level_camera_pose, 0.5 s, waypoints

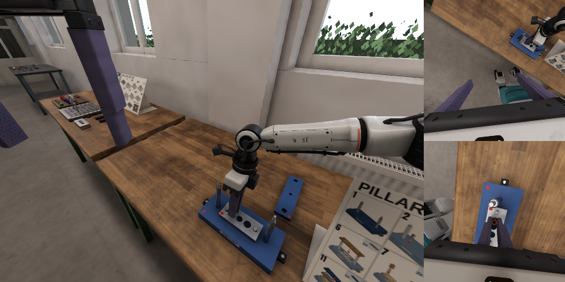R 71 461 291, -10 99 -14, 57 17 81, 15. L -183 99 165, 0 100 0, 100 0 2, 128. Base. Camera 528, 0 55 84, 100 0 0
R518615323490599486557517581015 L454525291500600500600500502128 B500500500

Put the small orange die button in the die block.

R518616323490598486557518581000
